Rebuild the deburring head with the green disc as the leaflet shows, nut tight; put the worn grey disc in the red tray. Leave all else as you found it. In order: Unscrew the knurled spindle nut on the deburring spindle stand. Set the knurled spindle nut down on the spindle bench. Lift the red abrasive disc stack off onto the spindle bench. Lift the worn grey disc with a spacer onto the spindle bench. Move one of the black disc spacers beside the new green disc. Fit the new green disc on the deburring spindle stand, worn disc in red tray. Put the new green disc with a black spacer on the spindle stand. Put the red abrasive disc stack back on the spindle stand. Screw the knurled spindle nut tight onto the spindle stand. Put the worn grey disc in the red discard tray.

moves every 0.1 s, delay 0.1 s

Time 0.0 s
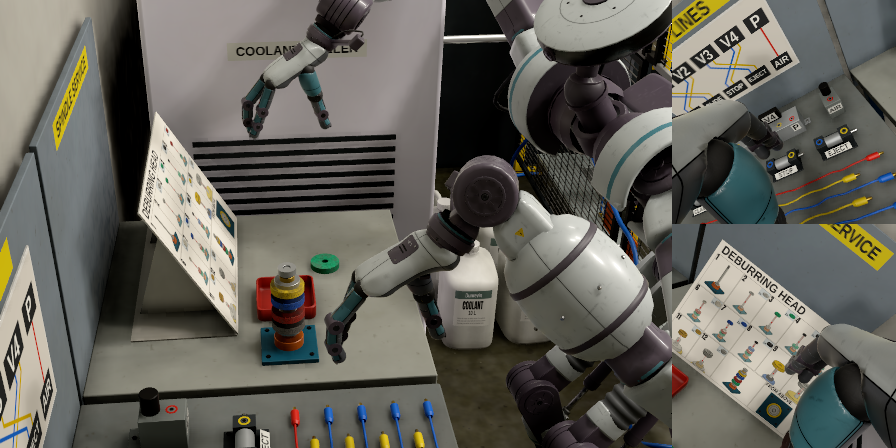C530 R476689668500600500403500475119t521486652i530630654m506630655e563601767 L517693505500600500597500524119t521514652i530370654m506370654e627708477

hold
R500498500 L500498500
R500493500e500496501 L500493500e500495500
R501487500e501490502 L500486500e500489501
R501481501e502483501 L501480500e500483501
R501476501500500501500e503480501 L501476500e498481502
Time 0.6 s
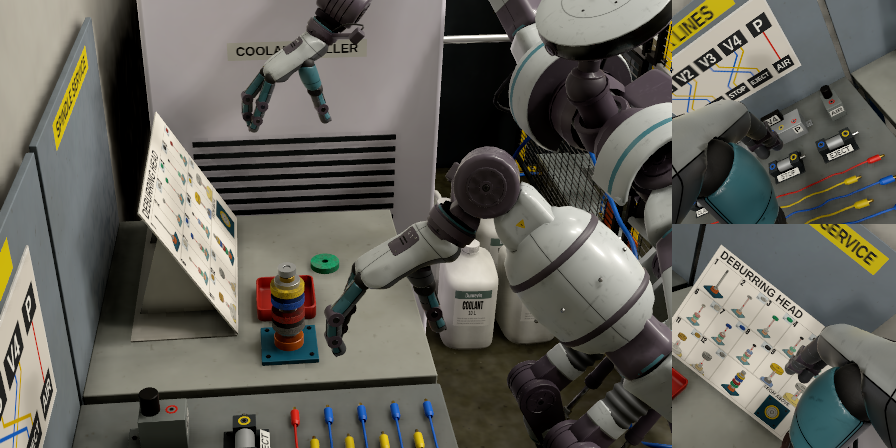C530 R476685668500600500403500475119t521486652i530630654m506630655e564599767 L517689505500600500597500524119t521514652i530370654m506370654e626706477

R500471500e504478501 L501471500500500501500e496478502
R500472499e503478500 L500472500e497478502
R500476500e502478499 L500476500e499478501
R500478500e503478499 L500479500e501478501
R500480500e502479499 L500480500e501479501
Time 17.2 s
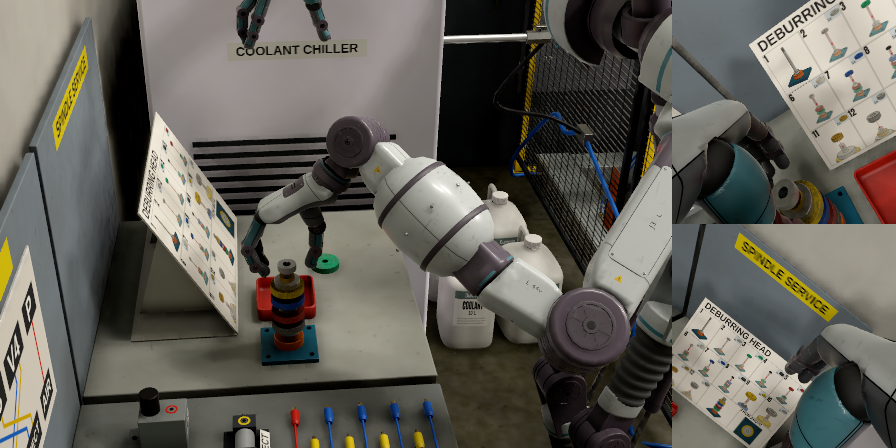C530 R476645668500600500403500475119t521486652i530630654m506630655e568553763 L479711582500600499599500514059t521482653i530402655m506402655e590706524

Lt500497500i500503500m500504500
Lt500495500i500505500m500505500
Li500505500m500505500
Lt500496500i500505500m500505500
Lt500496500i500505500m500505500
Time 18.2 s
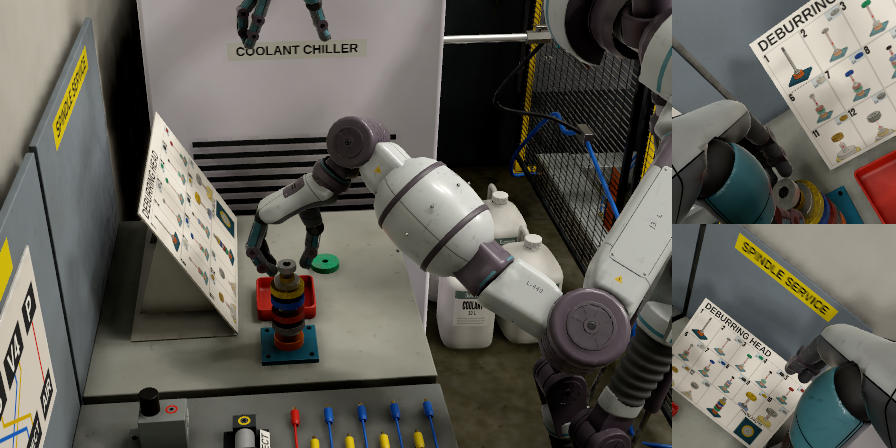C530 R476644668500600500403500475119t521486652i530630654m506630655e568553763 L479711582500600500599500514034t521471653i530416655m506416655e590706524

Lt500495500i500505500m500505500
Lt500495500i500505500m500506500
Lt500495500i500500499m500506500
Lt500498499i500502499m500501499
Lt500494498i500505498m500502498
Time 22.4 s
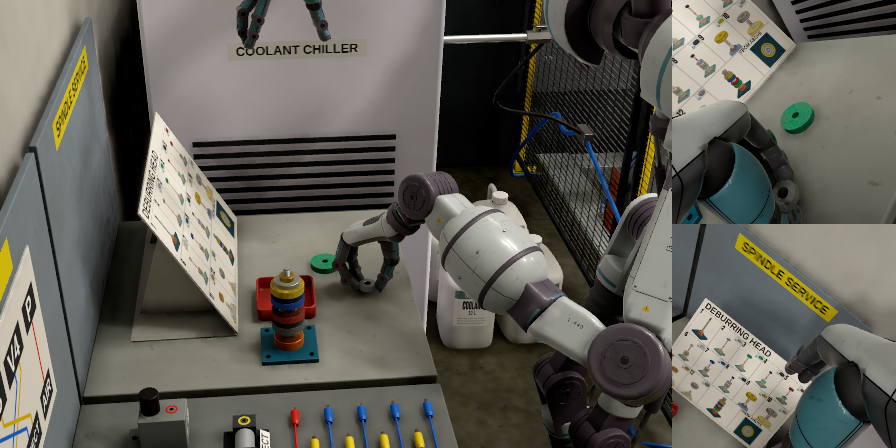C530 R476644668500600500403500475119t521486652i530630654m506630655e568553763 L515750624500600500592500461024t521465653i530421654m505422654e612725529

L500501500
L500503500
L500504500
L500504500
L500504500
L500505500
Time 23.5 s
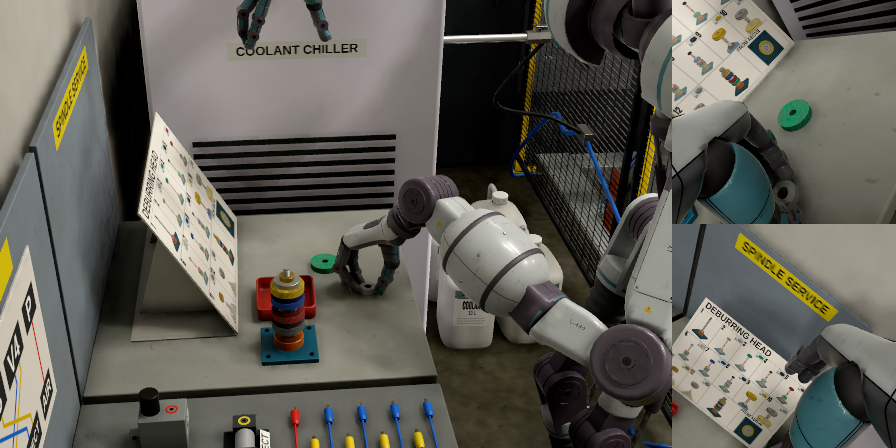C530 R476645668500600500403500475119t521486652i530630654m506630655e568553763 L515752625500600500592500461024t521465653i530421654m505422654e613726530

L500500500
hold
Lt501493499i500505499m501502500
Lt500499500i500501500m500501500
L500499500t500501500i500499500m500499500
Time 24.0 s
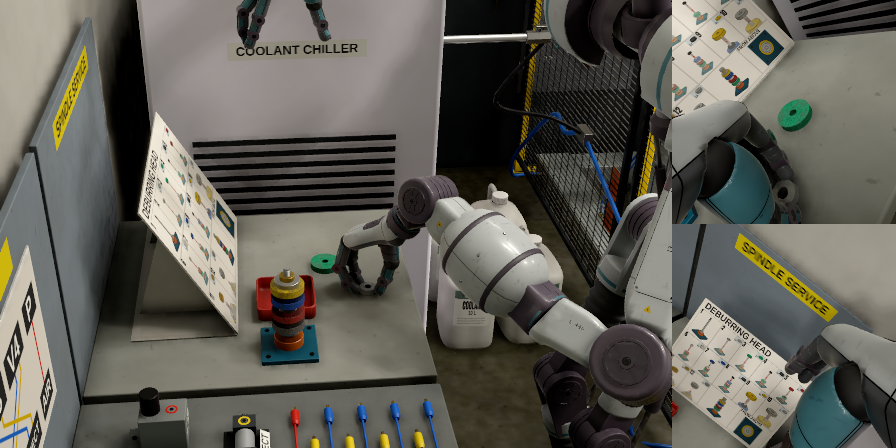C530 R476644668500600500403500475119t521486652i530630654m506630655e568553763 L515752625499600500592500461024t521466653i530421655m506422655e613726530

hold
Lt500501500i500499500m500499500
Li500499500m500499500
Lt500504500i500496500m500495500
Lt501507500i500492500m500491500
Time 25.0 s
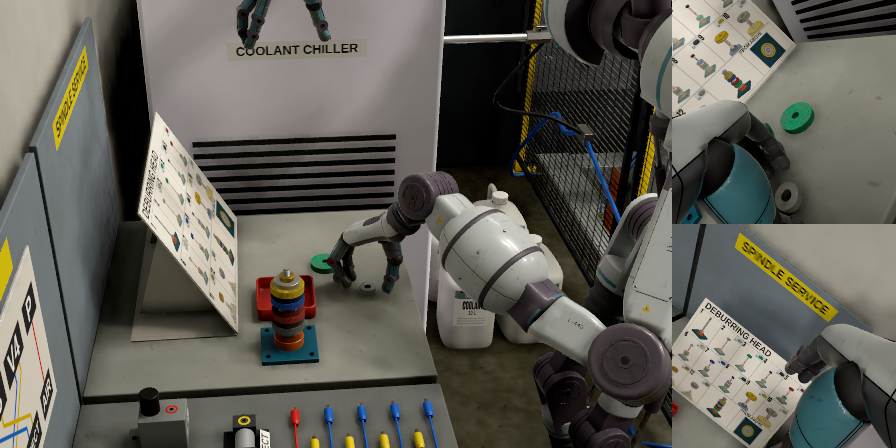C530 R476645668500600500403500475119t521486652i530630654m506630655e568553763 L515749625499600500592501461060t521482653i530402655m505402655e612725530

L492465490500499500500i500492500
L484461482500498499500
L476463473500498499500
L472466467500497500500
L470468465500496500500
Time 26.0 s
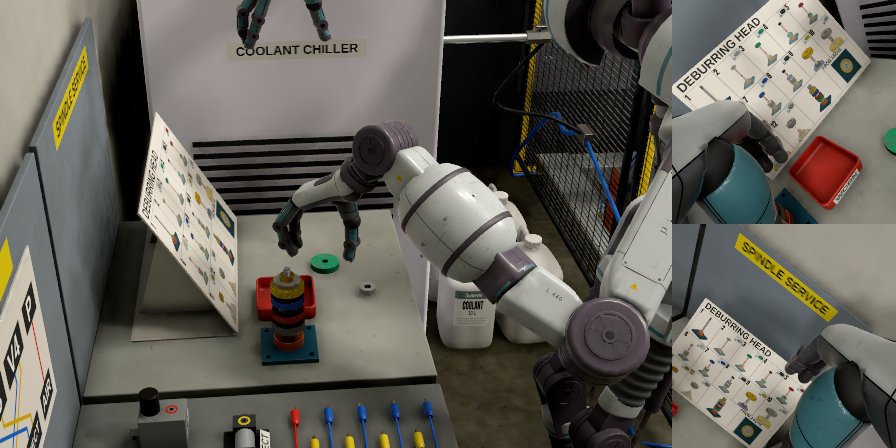C530 R476644668500600500403500475119t521486652i530630654m506630655e568553763 L492713597500600500595500469078t521491653i530393655m505393655e596708520

L473475469500496500500
L477486473500497500500
L483505480
L490522488500499501500e507504497
L496535495e513511498
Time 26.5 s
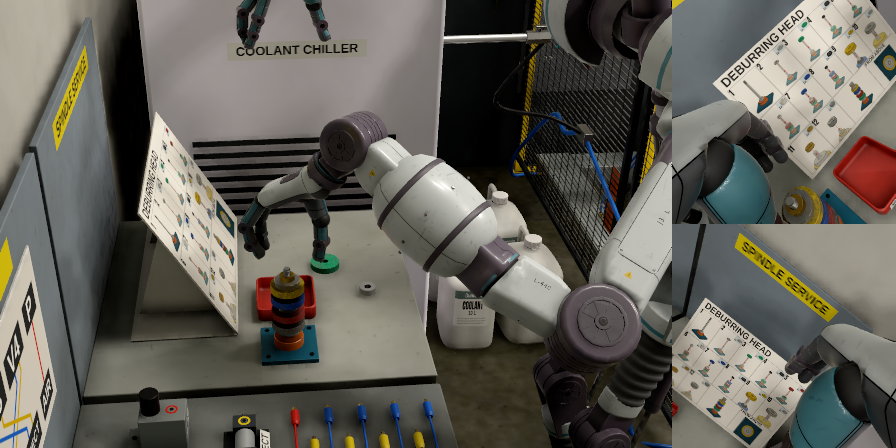C530 R476645668500600500403500475119t521486652i530630654m506630655e568553763 L480708583501600500596499474078t521491653i530393655m505393655e591700518

L499540498
L501543500
L501539500
L500531500
L500522500
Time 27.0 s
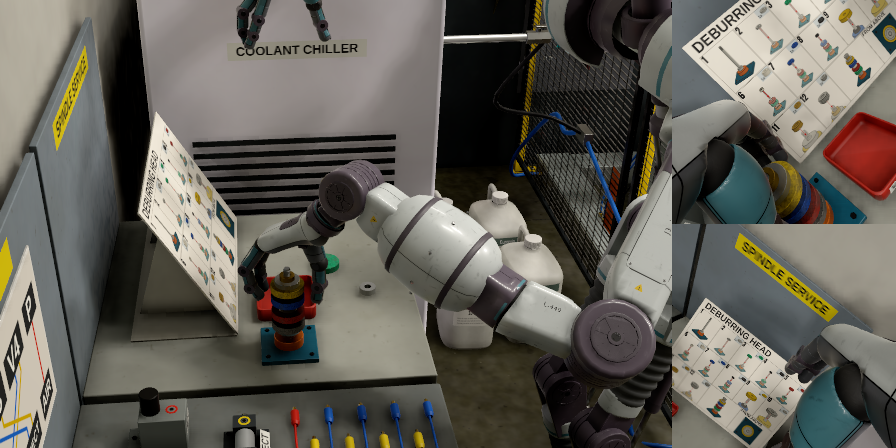C530 R476644668500600500403500475119t521486652i530630654m506630655e568553763 L479728582500600500597500474078t521491653i530393655m505393655e598707519

L500515500
L501510500
hold
L500501500
hold
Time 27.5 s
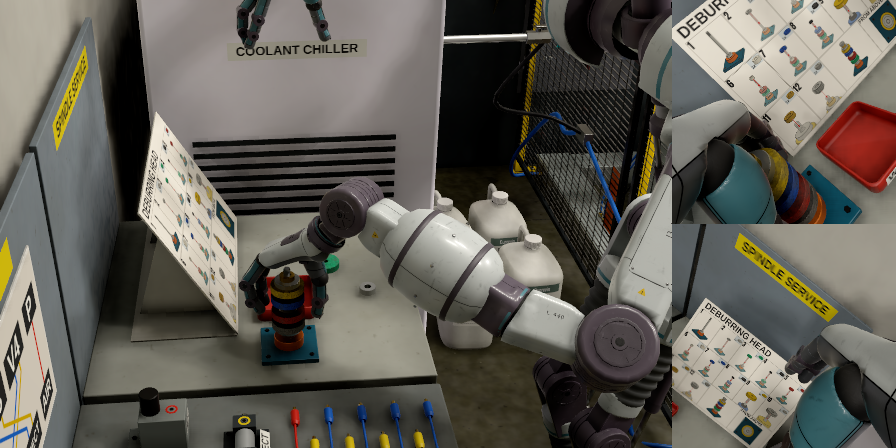C530 R476644668500600500403500475119t521486652i530630654m506630655e568553763 L479734582500600500597500474078t521491653i530393655m505393655e600710520

hold
Lt500497500i500502500m501503500
Lt500494500i500504500m501505500
Li500504500m500505500
Lt500496500i500505500m500505500
Lt500497500i500505500m500505500
Lt500497500i500505500m500505500
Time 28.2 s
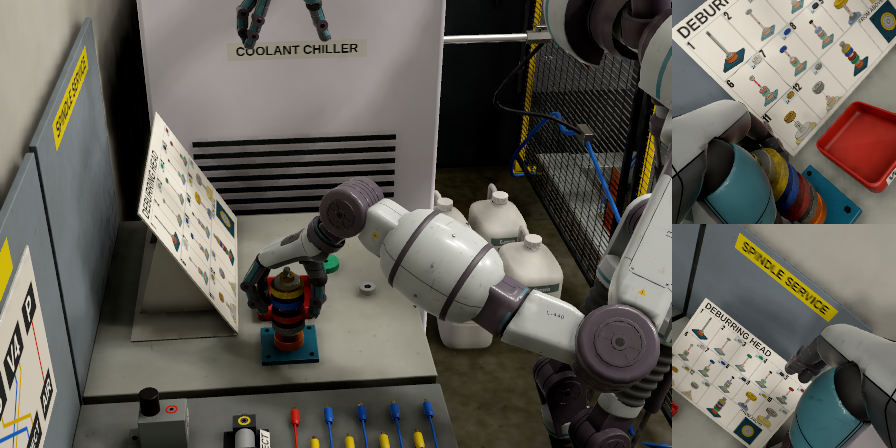C530 R476645668500600500403500475119t521486652i530630654m506630655e568553763 L479734582500600500597500474065t521485653i530399655m506400655e600710520

Lt500497500i500505500m500505500
Lt500496500i500505500m500505500
Lt500496500i500505500m500505500
Lt500496500i500506500m500500499
Lt500496500i500501500m500499500
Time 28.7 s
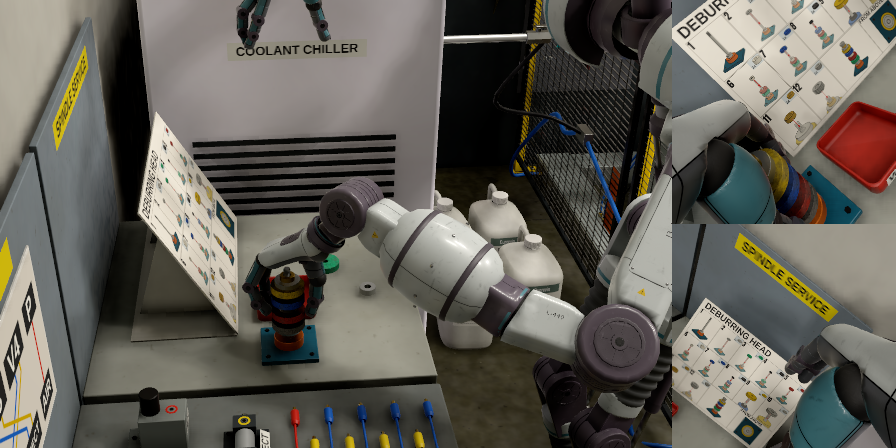C530 R476645668500600500403500475119t521486652i530630654m506630655e568553763 L479734582500600500597500474054t521480653i530405655m506406655e600710520

Lt500499500i500502500m500502500
Lt501493499i500506499m500504500
Lt501487498i500510498m500506499
L500500500t501484497i500512498m500507498
hold
Lt501484497i499513498m500508498
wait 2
L500489500
L501478500
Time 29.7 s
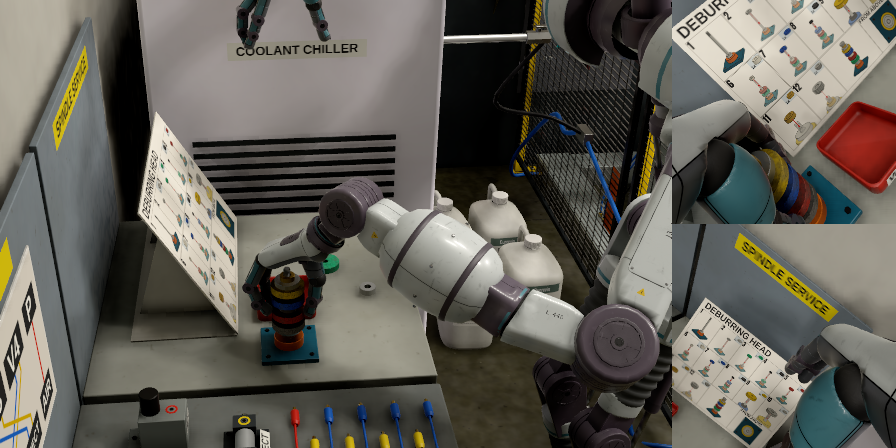C530 R476645668500600500403500475119t521486652i530630654m506630655e568553763 L479733582500600500597500474050t522478653i530407655m505407654e600710520

L501467500
L501465500
L500466500
L501473500
L501484500
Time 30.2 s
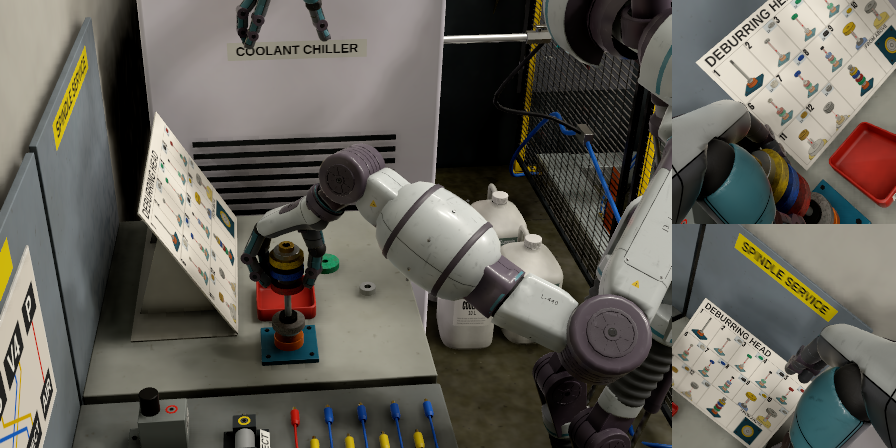C530 R476645668500600500403500475119t521486652i530630654m506630655e568553763 L479717582500600500597500474050t522478653i530407655m505407654e595704518

hold
hold
hold
L501487500
L501475500
L501464501
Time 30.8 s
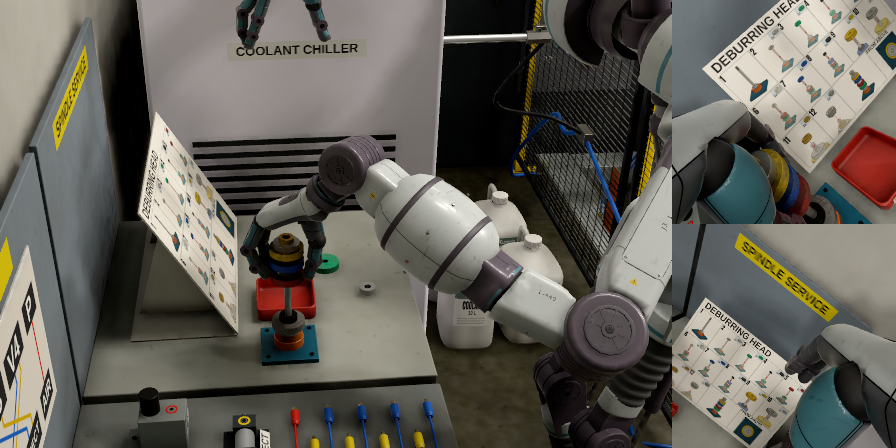C530 R476645668500600500403500475119t521486652i530630654m506630655e568553763 L479714582500600500597500474050t522478653i530407655m505407654e594703518

L504463501
L508470504
L513484506t500483498i500511498m501506499
L520503509500501499500
L525518510
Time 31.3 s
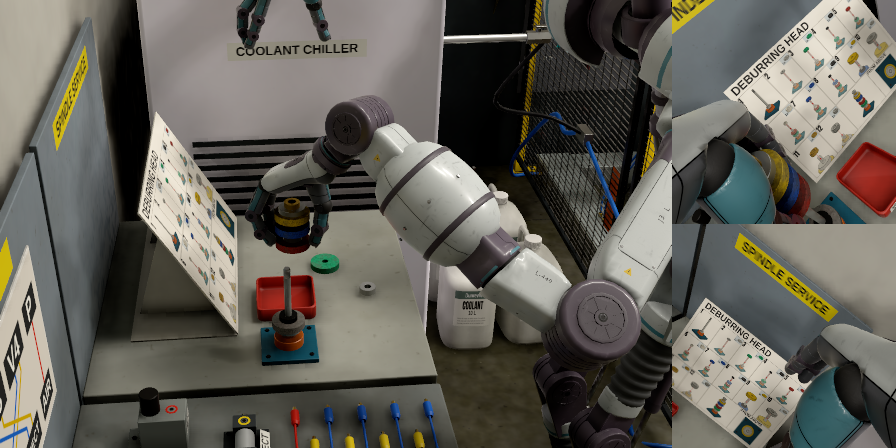C530 R476645668500600500403500475119t521486652i530630654m506630655e568553763 L483699584500600500597500474050t521478653i530408655m506407655e591699516

L529531512500501500500e525515494
L530537513500501500500
L531539513500502499500
L531539514500502499500
L530539513
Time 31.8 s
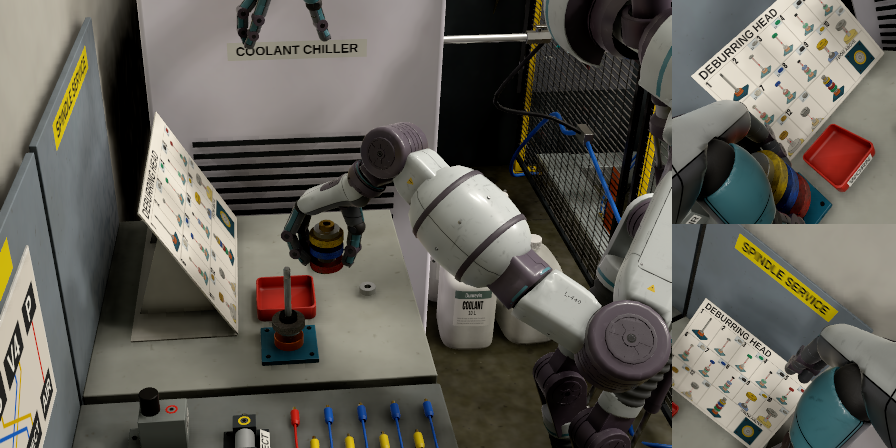C530 R476644668500600500403500475119t521486652i530630654m506630655e568553763 L497715590500600500596500472050t521478653i530408655m506407655e603706514

L530539513500501500500
L530539513500502500500
L529539512
L523539510
L516538507
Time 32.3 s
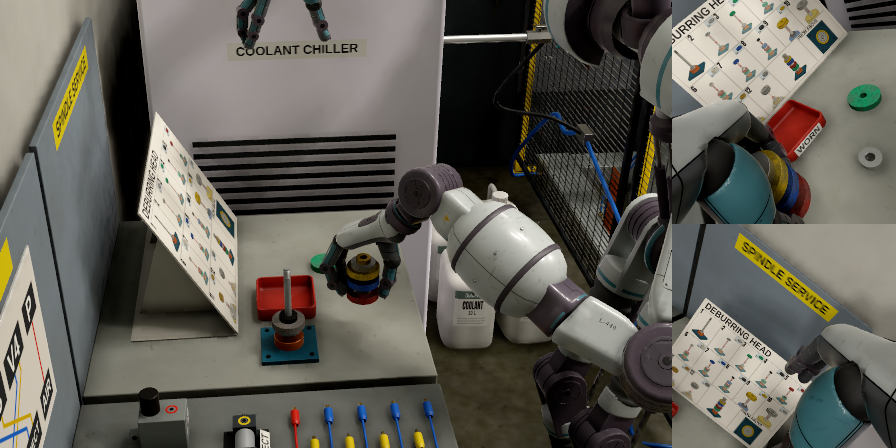C530 R476644668500600500403500475119t521486652i530630654m506630655e568553763 L513736597500600500595500470050t521478653i530408655m506407655e619715514

L507531503
L502524501
L500513500
hold
hold
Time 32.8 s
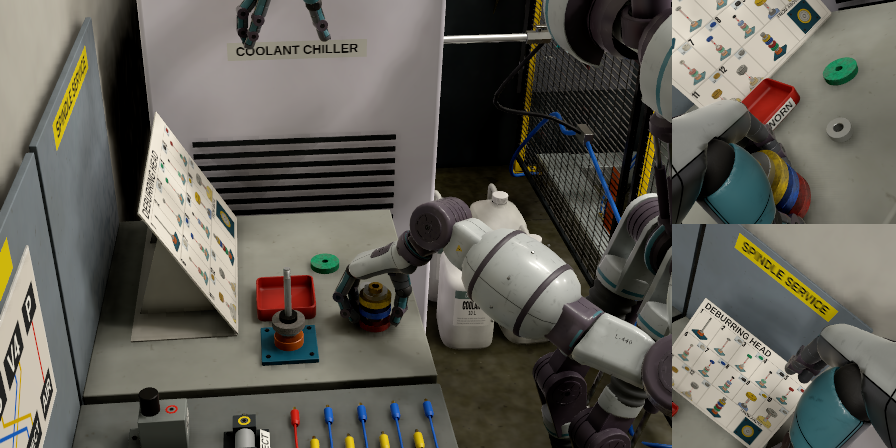C530 R476645668500600500403500475119t521486652i530630654m506630655e568553763 L517751599500600500595500470050t521478653i530408655m506407655e627720516

hold
hold
L500502500
L500504500
L500505501
L500504500
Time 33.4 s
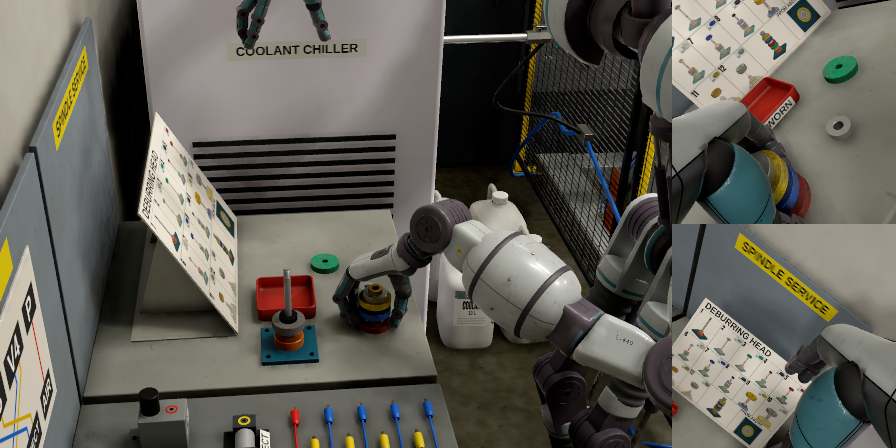C530 R476645668500600500403500475119t521486652i530630654m506630655e568553763 L517752599500600500595500470050t521478653i530408655m506407655e627720516

L500499500
Lt502483497
hold
hold
hold
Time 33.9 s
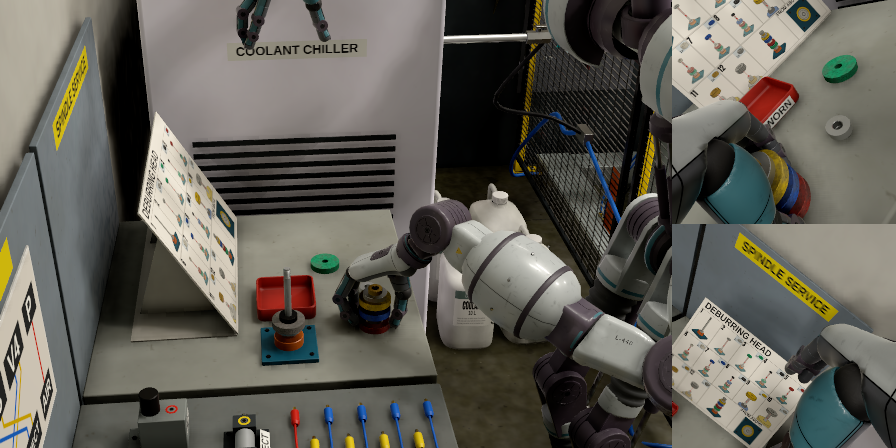C530 R476645668500600500403500475119t521486652i530630654m506630655e568553763 L517752599500600500595500470050t521478653i530408655m506407655e627720516

hold
Lt501490499i499506499m500504499
L500500500t500499500i500501500m500501500
Lt500501500i500499500m500499500
hold
Lt500501500i500499500m500499500
Li500499500m500499500
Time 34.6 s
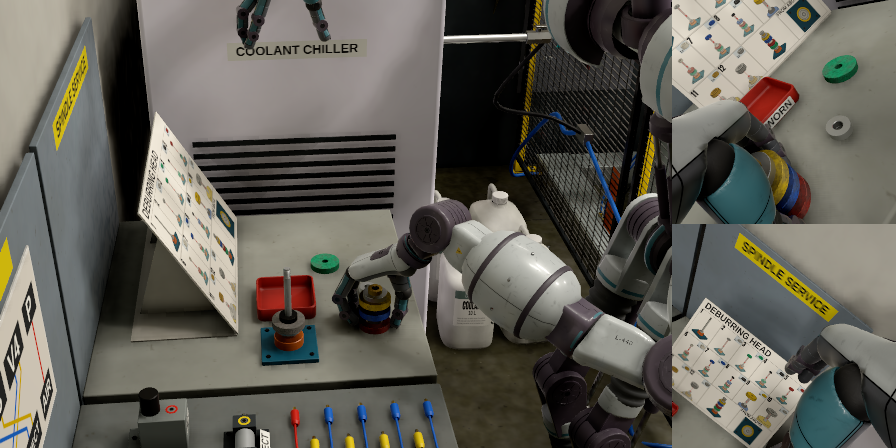C530 R476645668500600500403500475119t521486652i530630654m506630655e568553763 L517752599500600500595500470055t521481653i530406655m506406655e627720516

Lt500504500i500495500m500495500
Lt500507500i500492500m500492500
Lt500508500i500491500m500491500
Lt500505500
hold
hold
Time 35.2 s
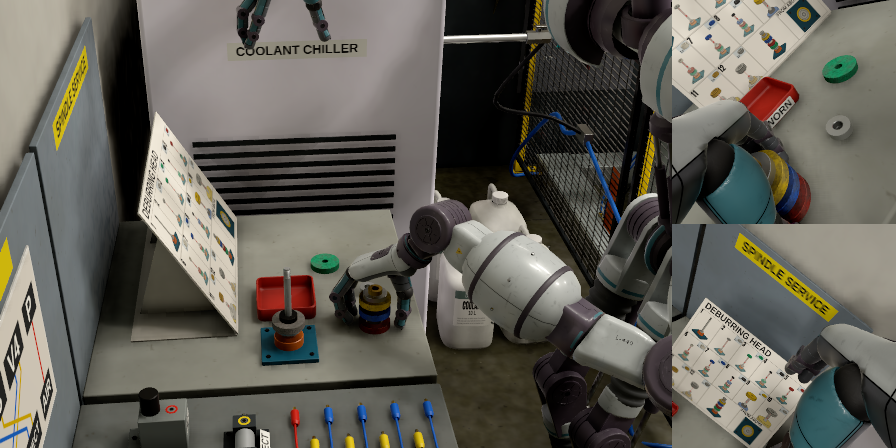C530 R476645668500600500403500475119t521486652i530630654m506630655e568553763 L517752599500600500595500470073t521489654i530396655m506395655e627720516

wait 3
L500499500
L500498500
L500497500
L500493500
L500483500
L500471500
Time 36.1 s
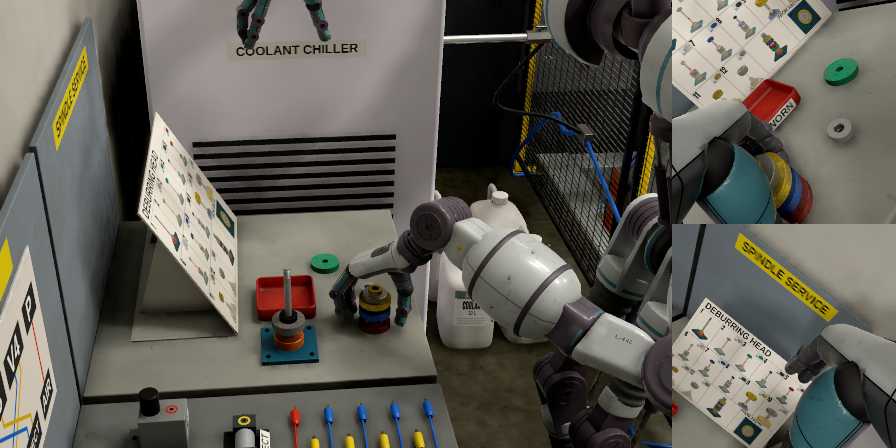C530 R476645668500600500403500475119t521486652i530630654m506630655e568553763 L517748599500600500595500470073t521489654i530396655m506395655e626719516

L500461500
L500456500
L498453500
L491456497
L478462491
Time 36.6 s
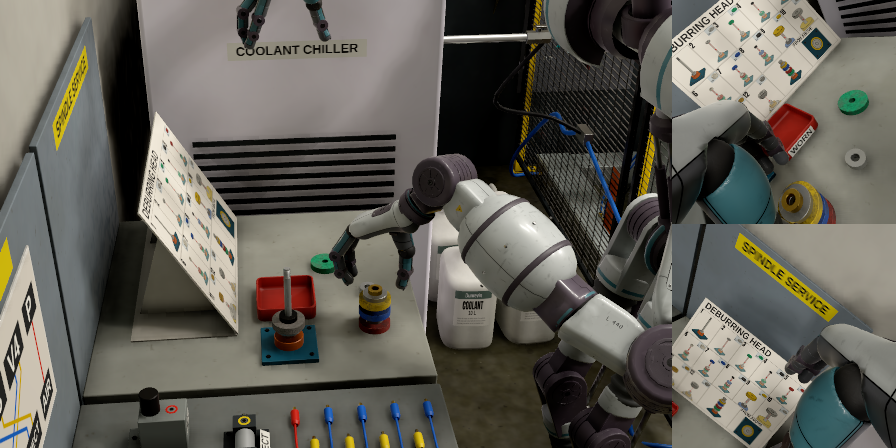C530 R476644668500600500403500475119t521486652i530630654m506630655e568553763 L517728599500600500595500470073t521489654i530396655m506395655e619715514

L467468486500499499500
L459472482500498500500
L455474481500498500500
L454477480500498500500
L456485480500498501500
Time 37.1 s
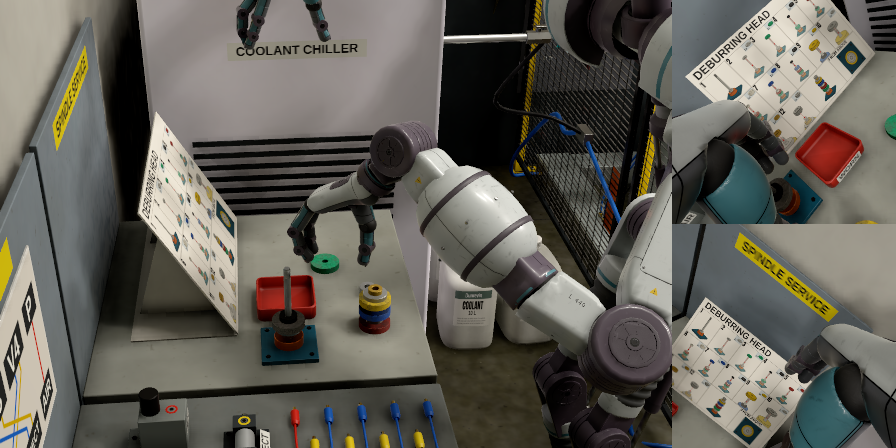C530 R476645668500600500403500475119t521486652i530630654m506630655e568553763 L497712590501600500596499472073t521489654i530396655m506395655e603707515

L459499482
L467518485500499501500
L477536490500499501500
L488549494e512514503
L496553498
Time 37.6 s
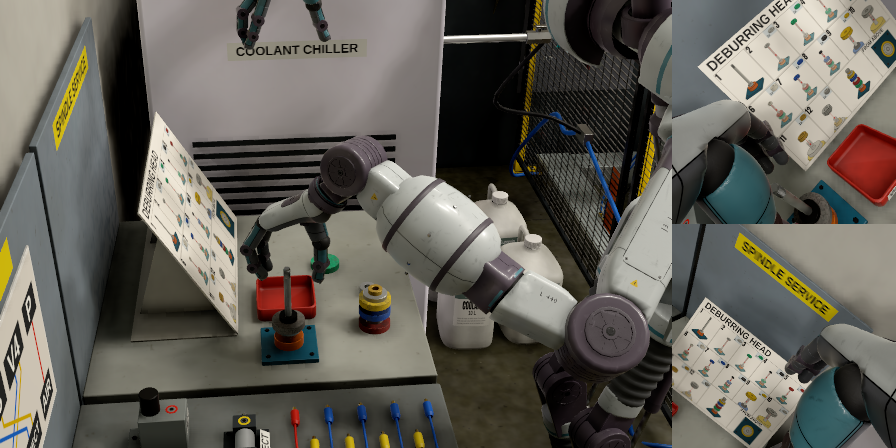C530 R476645668500600500403500475119t521486652i530630654m506630655e568553763 L480719582501600500597499474073t521489654i530396655m506395655e595705519

L500546499
L502535500
L501524500
L501516501
L501510500
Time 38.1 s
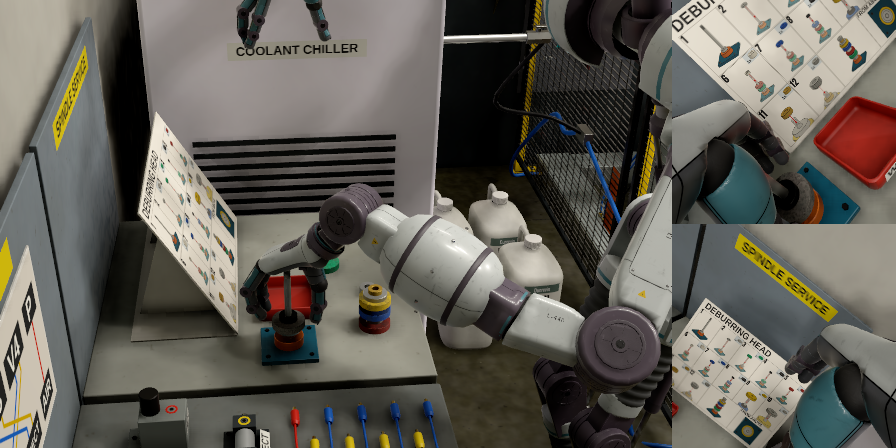C530 R476644668500600500403500475119t521486652i530630654m506630655e568553763 L479738582500600500597500474073t521489654i530396655m506395655e601711520

L500505500
hold
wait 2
Lt500496500i500503500m500504500
Lt500494500i500505500m500505500
Lm500506500
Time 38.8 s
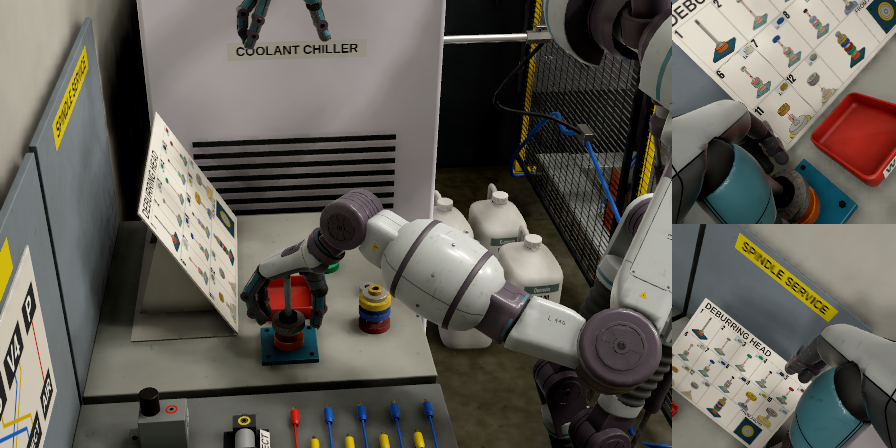C530 R476645668500600500403500475119t521486652i530630654m506630655e568553763 L479740582500600500597500474072t521488654i530396655m506396655e602712521

Lt500496500i500505500m500506500
Lt500497500i500505500m500506500
Lt500497500i500505500m500506500
Lt500496500i500505500m500502500
Lt500496500i500505500
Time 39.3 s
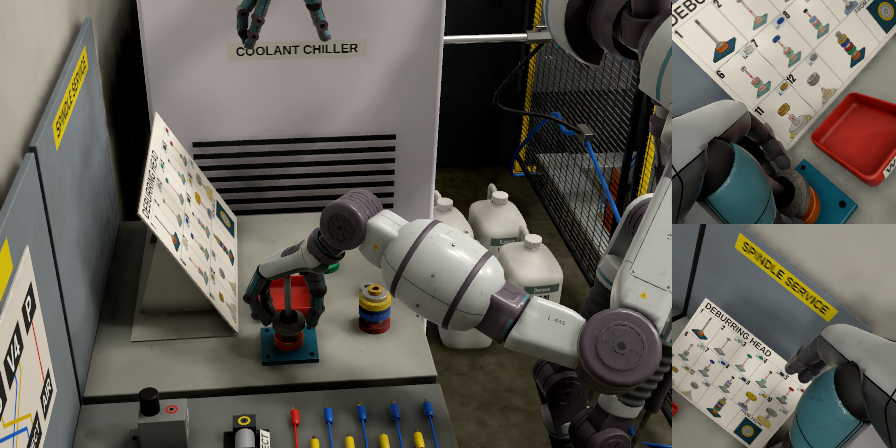C530 R476645668500600500403500475119t521486652i530630654m506630655e568553763 L479740582500600500597500474055t521481654i530405655m506405655e602712521

Lt500496500i499500500m500500499
Lt500498499i500502499m500503499
Lt501493499i500506499m500505499
Lt501488498i500510499m500506499
Lt501487498i499510499m500506499
Lt501486498i499510499m500507499
hold
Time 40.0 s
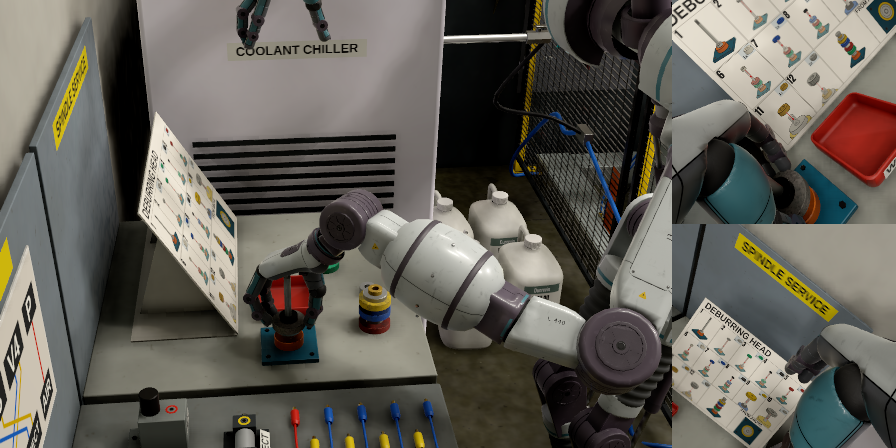C530 R476645668500600500403500475119t521486652i530630654m506630655e568553763 L479740582500600500597500474050t522478653i530407655m505407655e602712521

Li500510498
Lt500486498
L501494500
L501482500
L501470500
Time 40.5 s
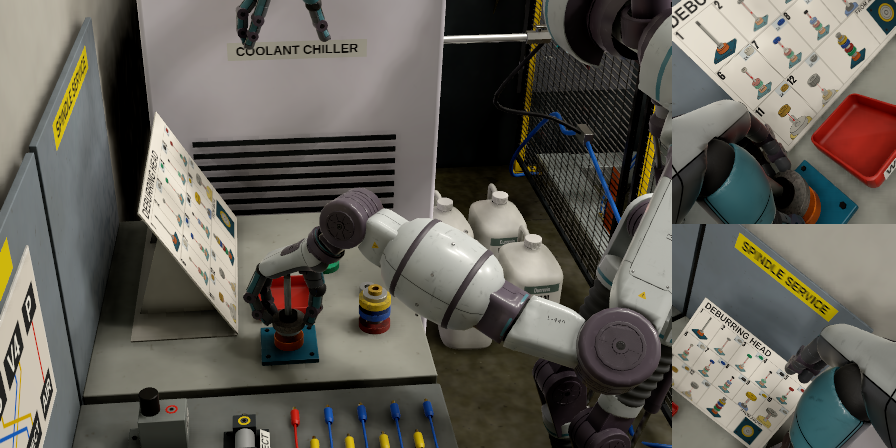C530 R476645668500600500403500475119t521486652i530630654m506630655e568553763 L479738582500600500597500474050t521478653i530408655m505407655e602712521

L501463500
L501461500
L501460500
L501459500
L501459500
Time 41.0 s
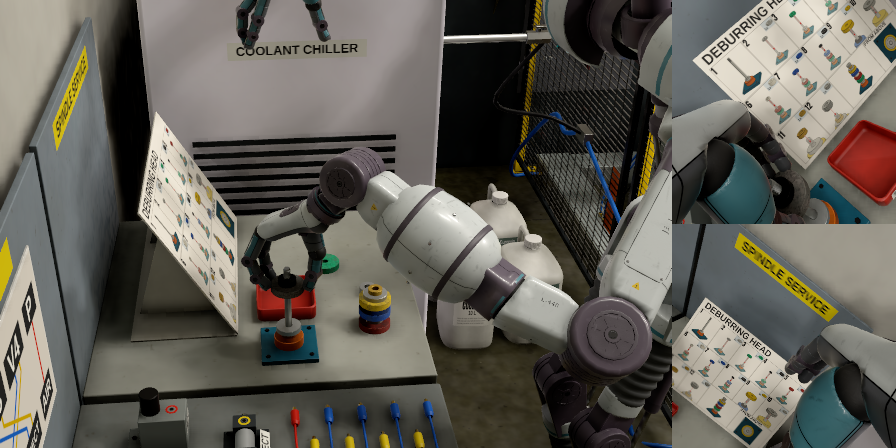C530 R475645668500600500403500475119t521486652i530630654m506630655e568553763 L479719582499600500597501474050t521478653i530407654m505407655e596706519

L501462502
L503469506
L505482513
L508498523500502500500
L512511532500504500500
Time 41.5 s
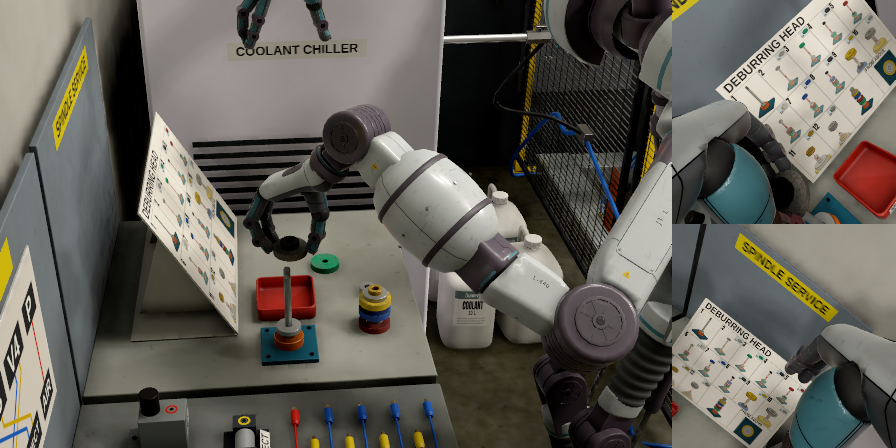C530 R476644668500600500403500475119t521486652i530630654m506630655e568553763 L481704586499600500596501474050t521478653i530408654m505407655e590700519

L516518539500504499500
L518521543500504499500e500513513
L519522545500505500500
L519523545500505500500
L518523545501504500500
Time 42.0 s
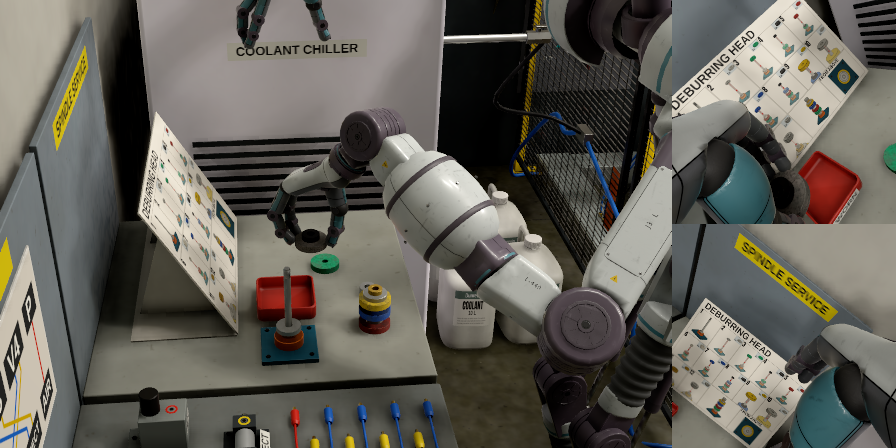C530 R476644668500600500403500475119t521486652i530630654m506630655e568553763 L490714608500600500594500466050t521478653i530408654m505407655e589707525

L518523545501504500500
L517522544500504500500
L518523545500504500500
L518522545500505500500
L518522544500505500500
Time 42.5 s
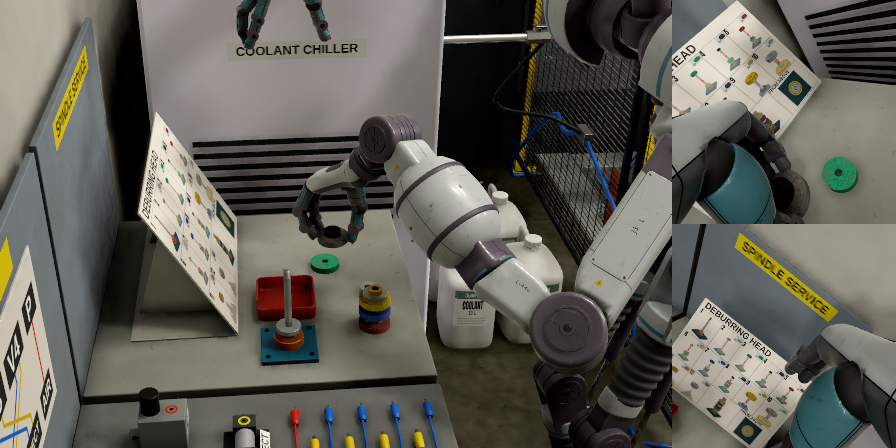C530 R476645668500600500403500475119t521486652i530630654m506630655e568553763 L499726632500600500591500459050t521478653i530408654m505407655e589716537

L518522544500504500500
L518523544501504500500
L518523543501505500500
L516524538500505500500e501511520
L512527530e504511516
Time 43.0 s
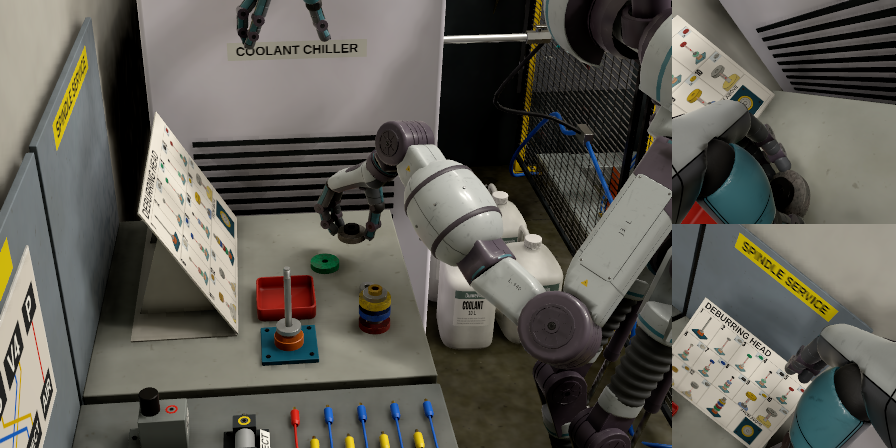C530 R476644668500600500403500475119t521486652i530630654m506630655e568553763 L509739657500600500587500451050t521478653i530408654m505407655e589726552

L508528519e508511511
L505524509e509509505
L501517502
L500513499
L500509499
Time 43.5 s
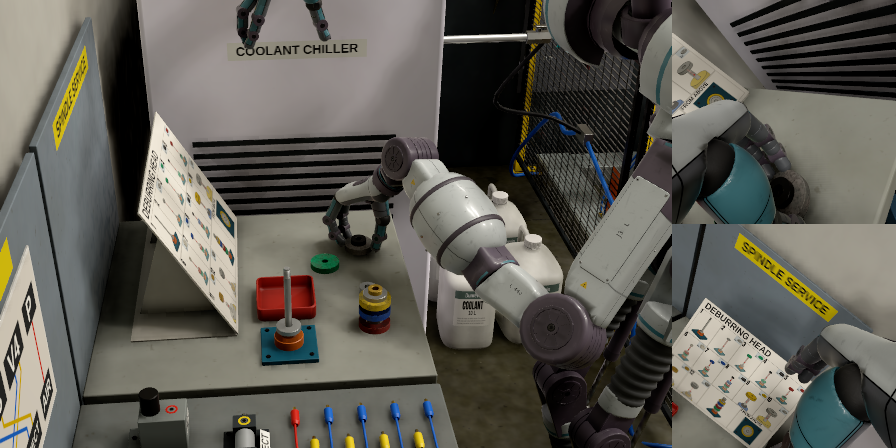C530 R476644668500600500403500475119t521486652i530630654m506630655e568553763 L512750662500600500587500450050t521478653i530408654m505407655e592729555

hold
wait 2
Lt501489498i500508499m501505498
Lt500496500i500503500m500502500
Lt500499500i500499500m500499500
Lt500501500
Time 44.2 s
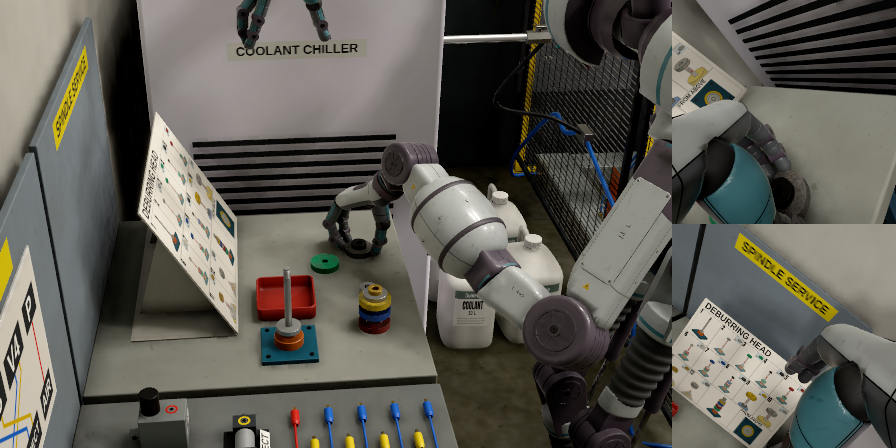C530 R476645668500600500403500475119t521486652i530630654m506630655e568553763 L511752662500600500587500450052t521479653i530408655m505407655e593730555

Li500499500m500499500
Li500499500m500499500
Lt500502500i500497500m500497500
Lt500506500i500494500m500493500
Lt500509500i500491500m500491500
Lt500510500i500489500m500490499
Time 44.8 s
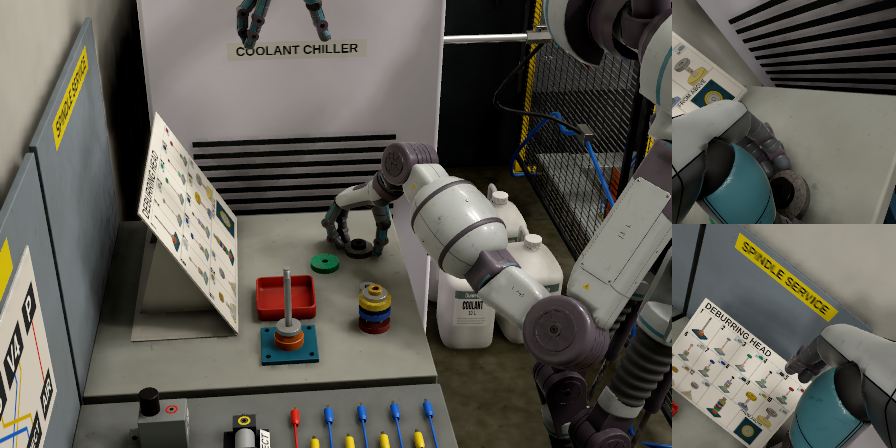C530 R476645668500600500403500475119t521486652i530630654m506630655e568553763 L511752662500600500587500450062t521484653i530402655m505401655e593730555

Lt500510500i499489500m501490499
Lt500506500
hold
Li500499500
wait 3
L500499500
L500498500
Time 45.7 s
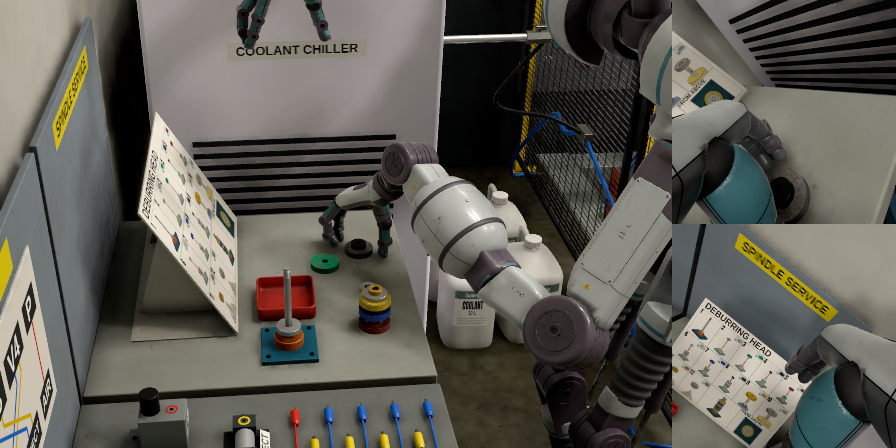C530 R476645668500600500403500475119t521486652i530630654m506630655e568553763 L511752662500600500587500450085t521495653i530389655m506389654e593730555

L500493500500500501500
L500487500501500502500
L500482500
L501482500501500502500
L500488500
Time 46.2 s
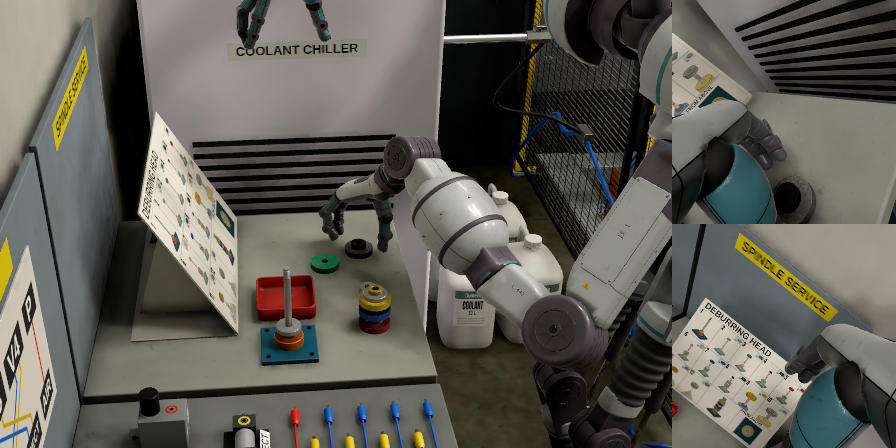C530 R476644668500600500403500475119t521486652i530630654m506630655e568553763 L511745662498600501587503450085t521495653i530389655m506389654e592729555

hold
hold
hold
Li500499500m500501500
Lt500504500i498495500m500515496
Lt501510500i496488500m500541479
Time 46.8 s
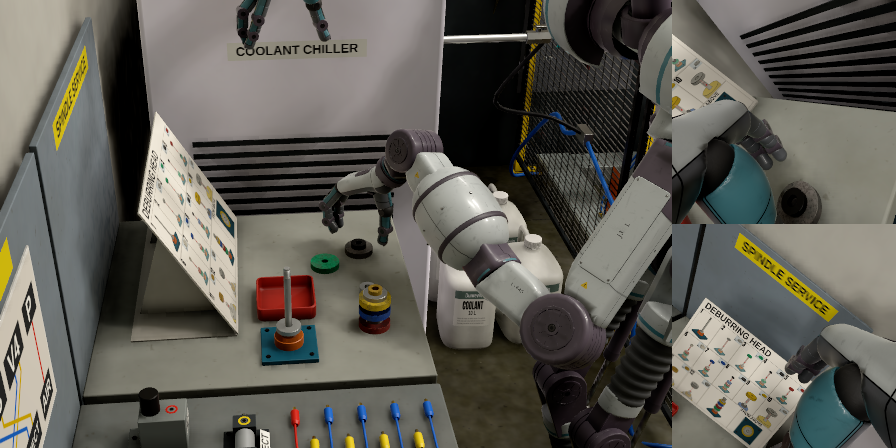C530 R476645668500600500403500475119t521486652i530630654m506630655e568553763 L511744662497600502587504450085t521495653i530389655m506390654e592729554

Lt501516499i494485499m501549457
Lt500514499i494488498m502534451
Lm502515468
Lt500503499
Lm501502492
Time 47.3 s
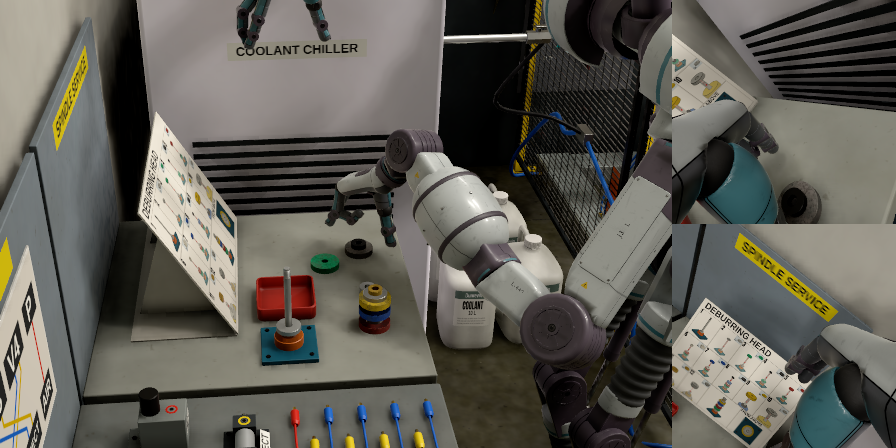C530 R476645668500600500403500475119t521486652i530630654m506630655e568553763 L511744662497600502587504450085t521513652i522371653m508444600e592729554

hold
Lt500492502i500503501
L500502500t500489502i500506502
L500503500t500487501i500509501
L500503499t500488500i500510501
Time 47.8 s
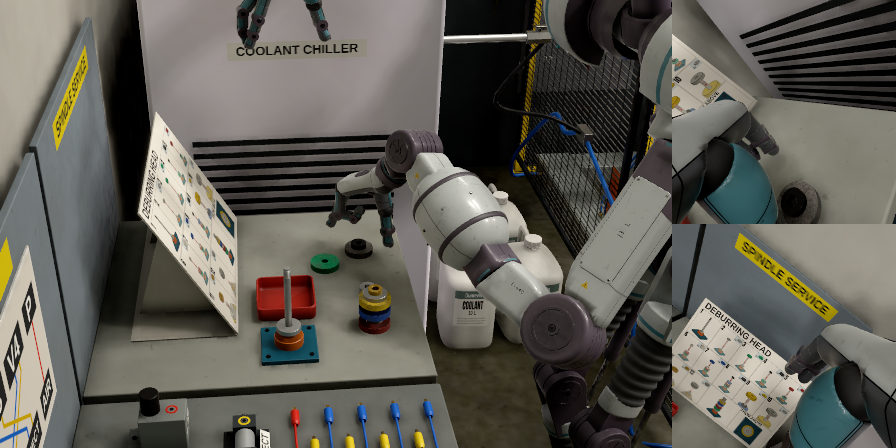C530 R476644668500600500403500475119t521486652i530630654m506630655e568553763 L511744662497600502587504450074t521505654i522375654m509446593e592729554

L499503499t500490500i500510500
L499503499t500490500i500509500
L499503500t500491499i499510500
L499503499t501491492i500510496
L500503499t502489485i501511491
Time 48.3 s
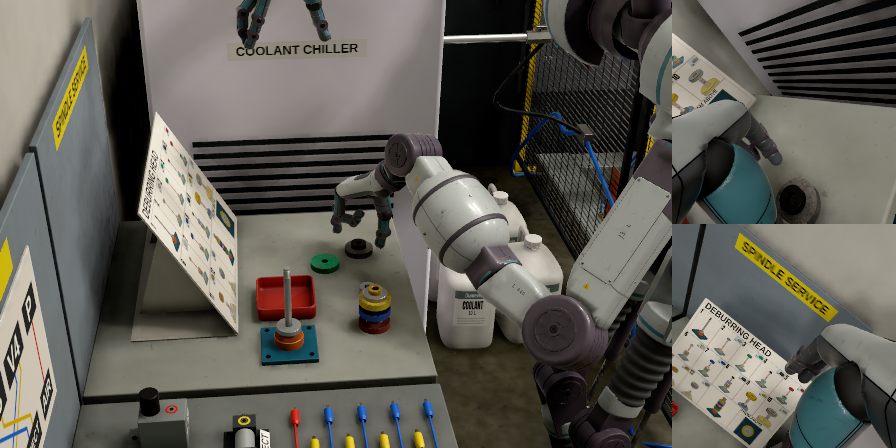C530 R476645668500600500403500475119t521486652i530630654m506630655e568553763 L511746662497600502587504450049t521488653i521393655m509446593e593729554

L500503499t502491484i502510486
L500503500i502509485
L499503499t501495494i501503492
L499503499i501503495
L499503499t500498498i499498503m500500499
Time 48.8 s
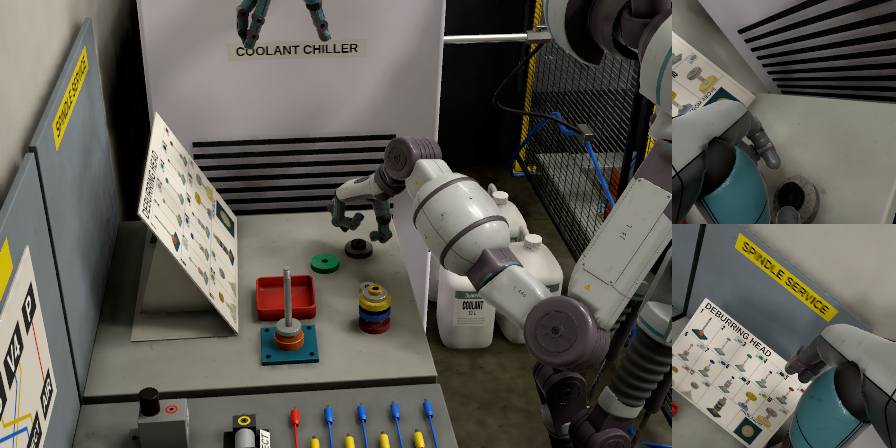C530 R476644668500600500403500475119t521486652i530630654m506630655e568553763 L511747661497600502587504450027t524474634i524407637m509446593e593729554

L500503500t500497498i500501503m500500497
L500503500t500501499i501502498m499500500
L499503499t500501500i501502496m500500501
L499503499t500498500i501503496m500500499
Lt500499500i500500499m500500501
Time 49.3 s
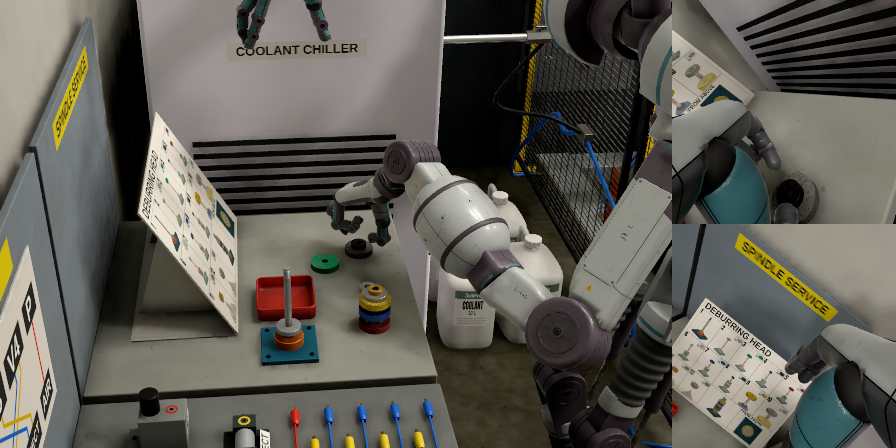C530 R476644668500600500403500475119t521486652i530630654m506630655e568553763 L510749661497600502587504450026t524474633i525409635m508446593e594730554

L500501500i500501500m500500501
Lm500500501
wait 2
L500501500
L500504500
L500505500
